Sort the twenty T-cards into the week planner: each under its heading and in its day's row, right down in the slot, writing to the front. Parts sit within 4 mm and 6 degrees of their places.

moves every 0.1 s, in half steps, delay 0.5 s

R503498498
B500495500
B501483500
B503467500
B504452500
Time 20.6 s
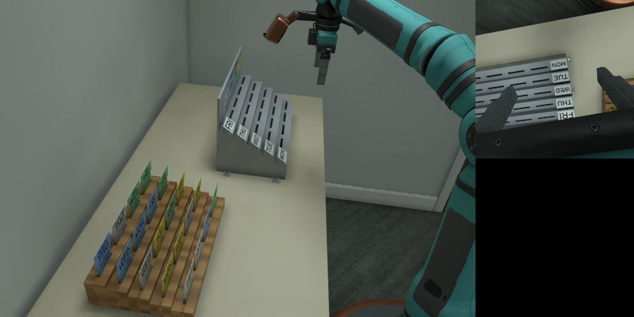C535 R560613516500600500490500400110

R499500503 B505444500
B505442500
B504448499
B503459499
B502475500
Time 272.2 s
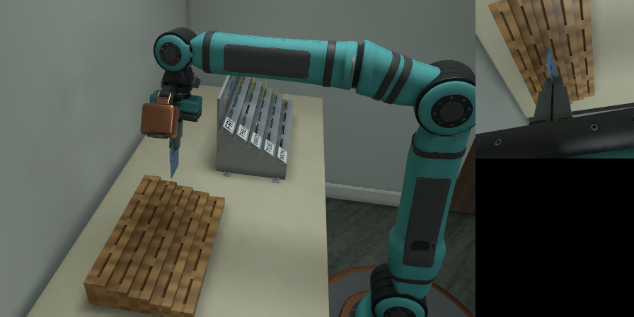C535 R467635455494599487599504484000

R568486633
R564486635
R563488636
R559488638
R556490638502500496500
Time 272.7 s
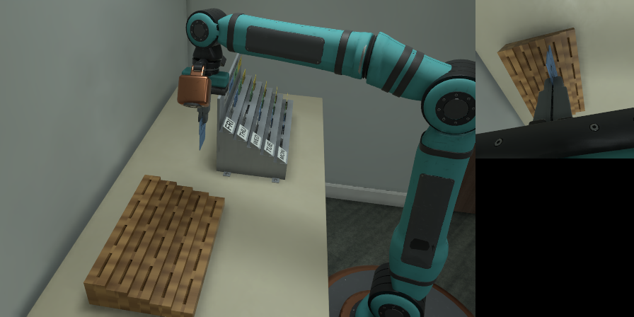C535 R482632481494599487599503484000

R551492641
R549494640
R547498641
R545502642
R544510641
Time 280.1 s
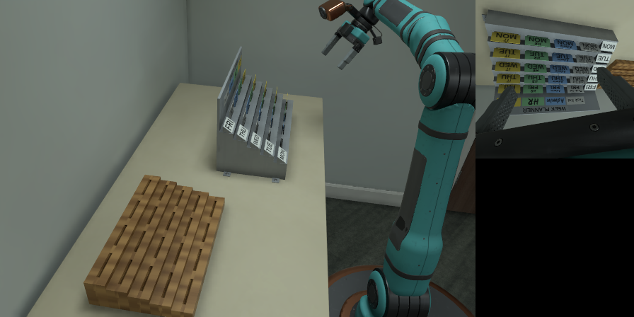C535 R583627580443581486527503404110

hold
hold
hold
hold
hold
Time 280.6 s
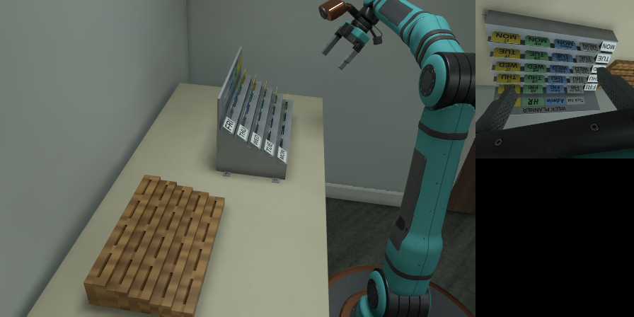C535 R583627580444581486527503404110

done
